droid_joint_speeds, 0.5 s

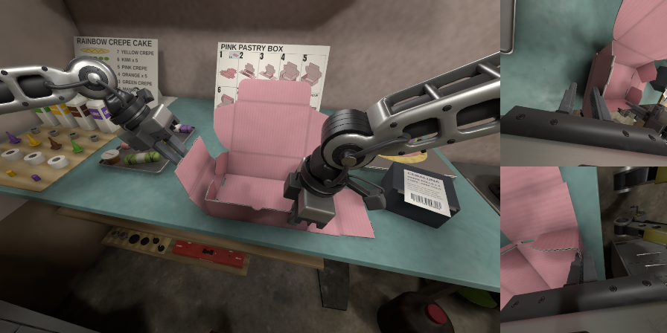R joints 125 19 -128 119 -72 44 -7, 360 -32 50, 7 18 -98, -100 -1 -7, 2. L joints 113 70 -112 111 -69 63 -141, 436 239 108, 19 -43 -88, 1 -90 44, 27. Torso joints 308. Base. Camera 122 16 389, 74 14 -66, 18 -98 0

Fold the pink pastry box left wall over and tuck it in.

[0.00, 0.00, 0.00, 0.00, 0.00, 0.00, 0.00, 1.00, 0.07, -0.14, -0.16, 0.35, -0.69, -0.44, 0.76, 0.27, 0.000, 0.000, 0.000, 0.000]
